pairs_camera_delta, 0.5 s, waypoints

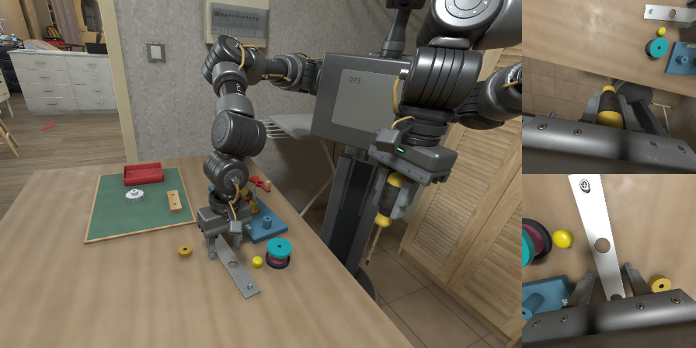R -87 178 610, -8 88 47, -84 20 -51, 54. L 220 54 443, -8 88 47, -40 -46 79, 29. Base. Camera 462, 8 -88 -47

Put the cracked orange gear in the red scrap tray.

R: position x=+1 y=-15 z=-5 rotation rx=-0.3 ry=-0.6 rz=-0.1 grip=-1 | L: position x=+0 y=+0 z=+0 grip=-28 | base forward=+0 left=+0 turn_left=+0.0
